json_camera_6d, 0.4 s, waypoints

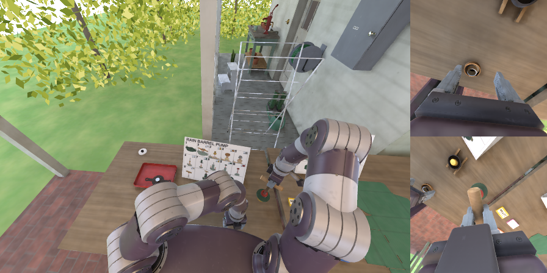R 331 232 738, 0 69 72, 61 -57 55, 23. L 143 460 757, 1 79 61, 100 -6 7, 75. Base. Camera 959, 0 -69 -72
{"right": {"position": [0.331, 0.232, 0.738], "rotation": [-0.790, -0.443, 0.424, 0.614, -0.569, 0.547], "gripper": 0.023}, "left": {"position": [0.143, 0.460, 0.757], "rotation": [-0.093, -0.604, 0.791, 0.996, -0.064, 0.068], "gripper": 0.075}, "base": [0.000, 0.000, 0.000]}

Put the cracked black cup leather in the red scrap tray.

{"right": {"position": [0.331, 0.230, 0.737], "rotation": [-0.790, -0.442, 0.425, 0.614, -0.569, 0.547], "gripper": 0.000}, "left": {"position": [0.174, 0.340, 0.834], "rotation": [-0.359, -0.655, 0.664, 0.933, -0.257, 0.252], "gripper": 0.075}, "base": [0.000, 0.000, 0.000]}
